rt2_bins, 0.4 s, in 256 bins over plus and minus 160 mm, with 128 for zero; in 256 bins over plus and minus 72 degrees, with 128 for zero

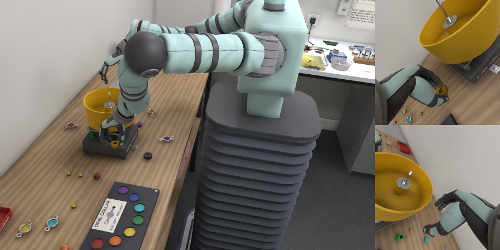R 516 -16 210, 0 0 -100, 90 43 0, 50, tips 13 8 105, 18 71 106, 3 70 105. L 432 231 121, -12 2 -99, -99 9 12, 22, tips 13 -21 104, 18 -55 105, 3 -55 105. Base. Camera 99 1081 822, 10 -82 -57, -98 -17 7

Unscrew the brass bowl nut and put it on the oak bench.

0 117 192 150 128 128 140 96 128 128 128 128 128 128 128 128 128 125 134 66 127 128 104 234 128 128 128 128 128 128 128 128 128 128 128 128
